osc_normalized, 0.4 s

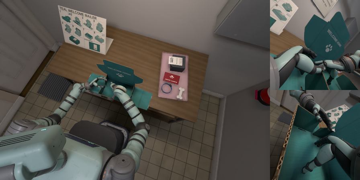R 467 32 813, 2 2 -100, 58 82 2, 81, tips 12 -7 104, 18 86 105, 3 87 105. L 465 108 876, 0 -100 -4, -100 1 -9, 42, tips 22 -18 105, 18 -72 106, 8 -73 105. Base. Camera 201 -231 1797, 31 10 -95, 33 -94 1

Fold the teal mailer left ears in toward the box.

[0.000, 0.000, 0.000, 0.000, 0.000, 0.000, -0.63, 0.009, -0.003, 0.002, 0.000, 0.000, 0.000, 0.001, -0.006, 0.000, 0.036, 0.005, -0.012, -0.003, -0.115, -0.025, 0.31, 0.000, -0.024, -0.005, 0.002, 0.039, -0.002, -0.001, 0.054, 0.003, 0.000, 0.000, 0.000]
